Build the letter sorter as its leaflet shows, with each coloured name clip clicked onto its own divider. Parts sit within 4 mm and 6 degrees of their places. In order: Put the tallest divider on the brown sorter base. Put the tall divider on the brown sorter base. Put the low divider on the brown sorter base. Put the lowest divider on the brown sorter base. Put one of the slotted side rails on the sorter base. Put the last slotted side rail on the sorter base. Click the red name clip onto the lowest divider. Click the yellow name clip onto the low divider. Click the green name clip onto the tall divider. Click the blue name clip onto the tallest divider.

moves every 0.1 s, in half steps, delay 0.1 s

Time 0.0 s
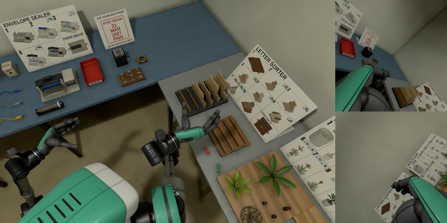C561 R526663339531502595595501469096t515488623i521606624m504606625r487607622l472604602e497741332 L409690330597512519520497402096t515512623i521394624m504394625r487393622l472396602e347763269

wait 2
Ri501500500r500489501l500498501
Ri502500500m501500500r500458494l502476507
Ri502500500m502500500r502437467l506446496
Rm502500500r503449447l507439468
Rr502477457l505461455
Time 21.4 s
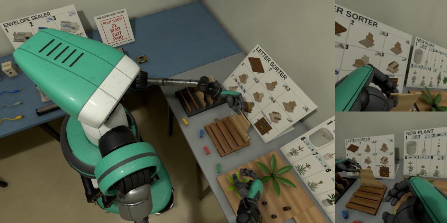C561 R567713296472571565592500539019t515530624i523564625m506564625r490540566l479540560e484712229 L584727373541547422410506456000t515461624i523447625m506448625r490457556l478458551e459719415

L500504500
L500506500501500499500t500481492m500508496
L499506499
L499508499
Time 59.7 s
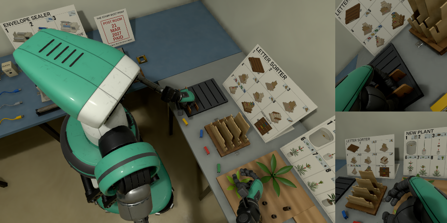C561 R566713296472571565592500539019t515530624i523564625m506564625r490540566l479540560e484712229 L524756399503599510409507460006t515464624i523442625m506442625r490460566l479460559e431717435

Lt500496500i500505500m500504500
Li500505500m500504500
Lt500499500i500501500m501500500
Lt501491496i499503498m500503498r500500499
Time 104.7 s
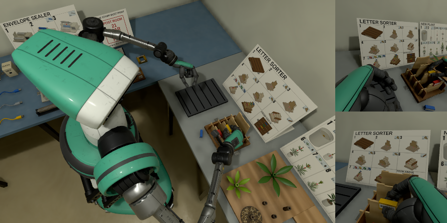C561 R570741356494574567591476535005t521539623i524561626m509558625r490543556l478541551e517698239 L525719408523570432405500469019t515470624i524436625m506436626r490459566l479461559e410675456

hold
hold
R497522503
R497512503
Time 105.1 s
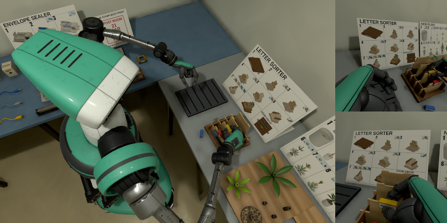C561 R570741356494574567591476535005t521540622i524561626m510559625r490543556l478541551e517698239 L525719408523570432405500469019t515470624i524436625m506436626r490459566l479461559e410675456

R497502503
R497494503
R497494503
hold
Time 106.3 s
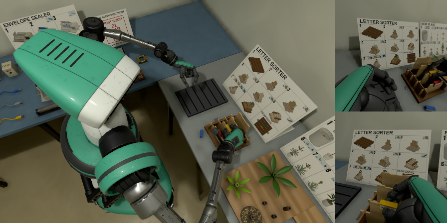C561 R570739356492575565591479535006t519537623i523560626m506558625r490543556l478541551e518697238 L526719408523570432405500469019t515470624i524436625m506436626r490459566l479461559e410675456

hold
hold
R500502500 L504508475503502500500t500503500i500497500m500497500
R499506499t501518493i498489497m500491496 L508518447506504497500
Rt500506498i499496499m500497499 L512528416509508495500
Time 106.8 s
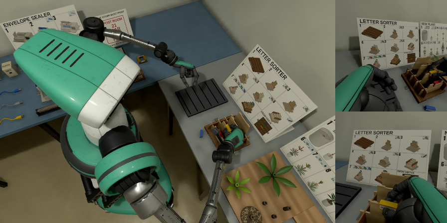C561 R570739356493575565591478535006t519537623i523560626m506558625r490543556l478541551e518697238 L526719407522570432405500469020t515471624i524436625m506436626r490459566l479461559e411675456

Rt500499500i500501500m500501500 L516532404512508492500
Rt500499500 L516534396512510492500
Rt500499500i500502500m500502500 L516532396512510492500
Rt500498500i500502500m500502500 L518534395512510492500e572552481
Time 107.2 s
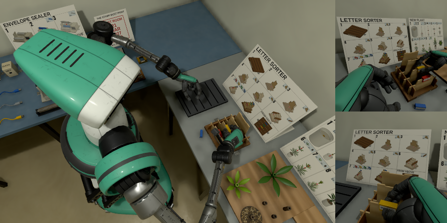C561 R570740356493575565591478535010t519535624i523561626m506559626r490543556l478541551e518697238 L529727386521574437403507476025t515473624i524433625m506433626r490459566l479461559e424684455

R500496500t500497500i500503500m500503500 L522534396512508492500e575554472
R496478498 L526534398513508494500
R493458493500498500500t500499500i500501500 L530534399513508494500
R496452469498490504500t499500500m500501499r500499502l500499501 L533534400513510494500
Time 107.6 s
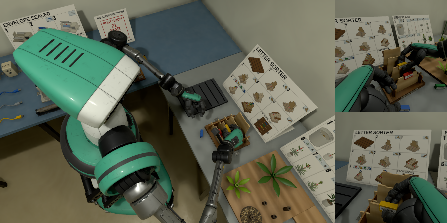C561 R569737356493575566591478535016t518532624i523564626m506562626r490543556l478541551e518695237 L534734366521579442402513483025t515473624i524433625m506433626r490459566l479461559e440695448

R501460445497482506500t498499500i500499499l501498503 L536534405512510492500e576548444
R509474435498480507500r500498506l501498505 L532528422510508493500e565534449
R510488440498480507500t498499500r500499504l501499503 L528522442509504495500e550524457
R510494445500482506500l500500502 L525516453507504496500
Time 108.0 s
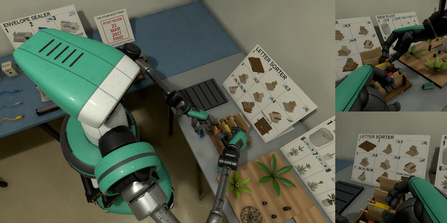C561 R569731347484576563588482544016t517532624i523563625m506563625r490541559l478539554e517683232 L539740350520582446402518490025t515473624i524433625m506433626r490459566l479461559e451702440

R508496447500482506500i500499500r500498503l500500502 L525518453507504496500
R510496437498478507500r500498503 L531522442507506496500
R513494426498472507500r500499503 L540526431509508495500
R515492413498468510500l501500502 L548528422510508493500e560512429
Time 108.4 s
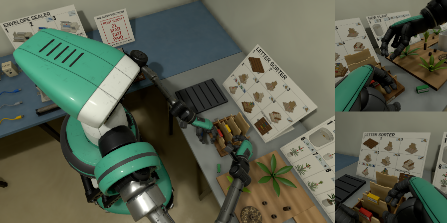C561 R571730333472576559581487557016t516532624i523563625m506563625r490539564l478539557e514676227 L546744338521584450402521495025t515473624i524433625m506433626r490459566l479461559e462706428

R516492404498464510500r500501502 L551530416510508493500e560508421
R517490400498464510500 L545528421510508493500e552504423
R516492399498462510500l500500501e508518509 L536522435509506495500
R516492402497464511500e515530516 L523514460507504496500
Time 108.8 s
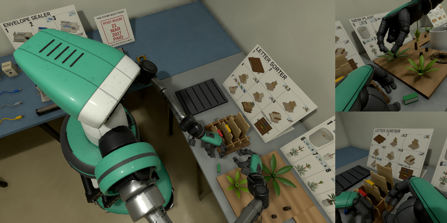C561 R574728314455575549567492574016t516532624i523562625m506563625r490540566l479539559e514676227 L555750322521587455403525502025t515473624i524433625m506433626r490459566l479461559e473707413

R514496403497464511500 L511506482
R512496416495468510500
R510498431497474508500
R505498455495482507500
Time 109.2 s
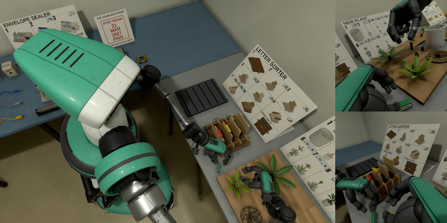C561 R576727297442572537551497586016t516532624i523562625m506563625r490540566l479539559e517681230 L558752318522587456404526504025t515473624i524433625m506433626r490459566l479461559e474707410

hold
hold
R500502500
hold
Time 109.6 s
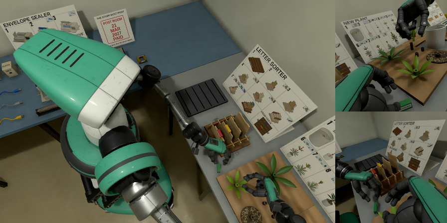C561 R577727291437571531544499590016t516532624i523562625m506563625r490540566l479539559e519683233 L558751318522587456404526504025t515473624i524433625m506433626r490459566l479461559e474707410

hold
L502516496500502500500
L503532492500504500500
L503540489499504501500
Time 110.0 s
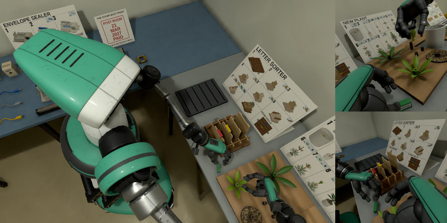C561 R577727291437571531544500590016t516532624i523562625m506563625r490540566l479539559e519683233 L558753318521587456404526505025t515473624i524433625m506433626r490459566l479461559e474708410

L501536486
L499534487499502499500
L498532489
L499520493
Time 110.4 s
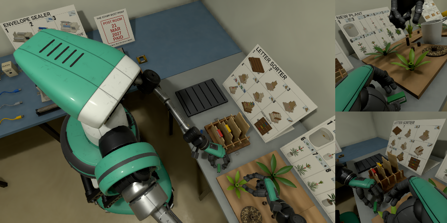C561 R577727291437571531544500590016t516532624i523562625m506563625r490540566l479539559e519683233 L558761316521587455404526507025t515473624i524433625m506433626r490459566l479461559e473711406

hold
L500504500
hold
R500500500
Lt500496501i500505500m500506500
hold
Lt500496500i500506500m500506499
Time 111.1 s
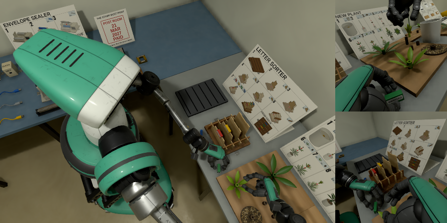C561 R577727291437571531544500590016t516532624i523562625m506563625r490540566l479539559e519683233 L558762315521587455404526507019t516470624i524436626m506436626r490459566l479461559e473712405

Lt499495500i500506500m500506500
Lt499495500i500506500m500506500
Lt499501500i500504500m500505500
Lt499497499i499503499m500502499
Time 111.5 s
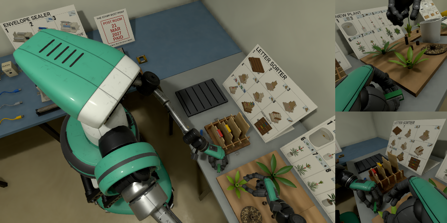C561 R577727291437571531544500590016t516532624i523562625m506563625r490540566l479539559e519683233 L558762315521587455404526507010t516466625i524441626m506442626r490459566l479461559e473712405

Lt500492497i499504498m500503497r500500498l500500498
Lt500487496i499505498m500504497r500500497
Li499505498l501500497
L500488503t500490497r500500497
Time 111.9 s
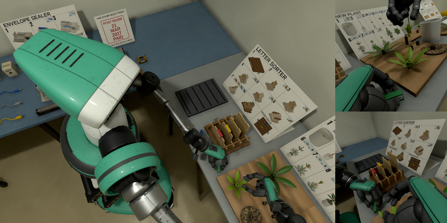C561 R577727291437571531544500590016t516532624i523562625m506563625r490540566l479539559e519683233 L558763314521587455404526507009t516466624i524442626m507442625r490459564l479461558e473712405

L500468503t500492498r500500497l501500498
L505442512500496500500i500504499l500500498e513472520
L513426529500492500500r500500497l500500498e514464530
L522414548500486500500t501490497l500500498e511460539
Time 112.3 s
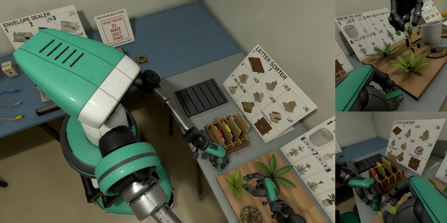C561 R577727291437571531544500590016t516532624i523562625m506563625r490540566l479539559e519683233 L559755316522587455404526505009t515466625i524442625m507443625r490459561l479460555e474708408

L527410562499482501500e507462540
L529406568499480501500t501489497i499504499r500499497l500499498e505460538
L531408572500478503500t501488496i499505498m499505498e504458537
L533418578501476501500e503462533
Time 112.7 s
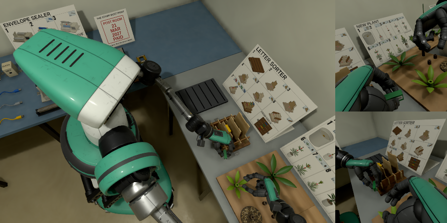C561 R577727291437571531544500590016t516532624i523562625m506563625r490540566l479539559e519683233 L563739327526587457404526494009t516466624i524442626m507443625r490459559l479460553e475702415

L536432587501474501500t502488496r500499499l500499499e499468531
L539454597500470500500t502490497e496478528
L543474604499468501500t501492498i499504499m500504499r500499499l500499499e493484522
L540498594500470503500e494494514
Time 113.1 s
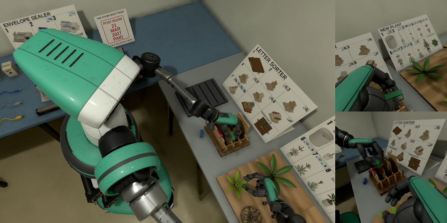C561 R577727291437571531544500590016t516532624i523562625m506563625r490540566l479539559e519683233 L571726344532587463406525477008t516466624i524442625m506443625r490458557l478459551e475696421

L534512570501478501500e494500505
L521520541500486500500t501490497
hold
L501504504
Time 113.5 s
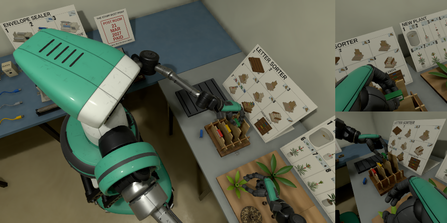C561 R577727291437571531544500590016t516532624i523562625m506563625r490540566l479539559e519683233 L578727359537587468411524462009t516466625i524442625m507443626r490458556l478458551e474696423

hold
hold
L500502500501496504500
L500506500501492507500
L500510500501492504500
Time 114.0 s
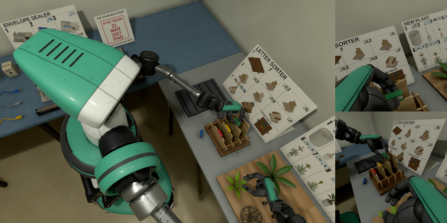C561 R577727291437571531544500590016t516532624i523562625m506563625r490540566l479539559e519683233 L578728360536588469411523460009t516466624i524442626m507443626r490458556l478458551e474696422

L500514500
L500514500
L500512500
L499510501
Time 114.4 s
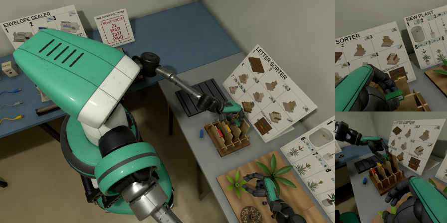C561 R577727291437571531544500590016t516532624i523562625m506563625r490540566l479539559e519683233 L578730360536588470412522458009t516466624i524442626m507443626r490458556l478458551e474697421

L499510501
L500510500
L500512500
hold
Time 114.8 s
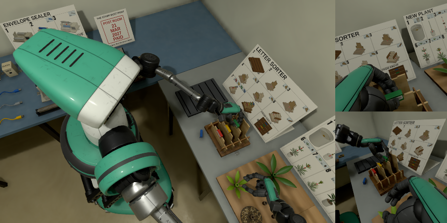C561 R577727291437571531544500590016t516532624i523562625m506563625r490540566l479539559e519683233 L578732360536588470412522458009t516466624i524442626m507443626r490458556l478458551e474698421

hold
hold
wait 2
L500508500t502485495i498507498m499507497r499500501l501500501
L500518500t503476491i498511496m499511495
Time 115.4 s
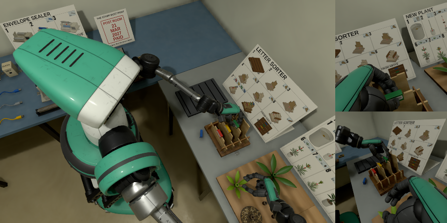C561 R577727291437571531544500590016t516532624i523562625m506563625r490540566l479539559e519683233 L578733360536588470412522458009t516466624i524442626m507443626r490458556l478458551e474698420

L499524499t504474489i498513495m499512494l500500501
L499530499t503472488i497515494m499514493r500499499
L500538500500500503500t503470485i496517492m499516491l500500499
L500542500t503467484i496519492m499517491e499508496
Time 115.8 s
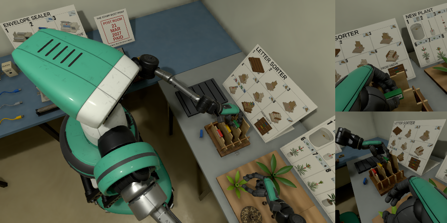C561 R576727291437571531544500590016t516532624i523562625m506563625r490540566l479539559e519683233 L578735360537588470412523458006t517463624i524441626m506443625r490458557l478458552e473699420

L500542500t502468484
hold
hold
hold
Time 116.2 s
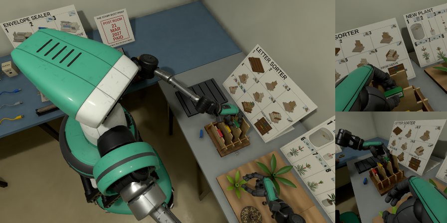C561 R576727291437571531544500590016t516532624i523562625m506563625r490540566l479539559e519683233 L578736360538587470412524458006t519461623i525440626m510441625r490457556l478458551e473699420

L501526499
L500514497
L503502497
L503494497
L500494497
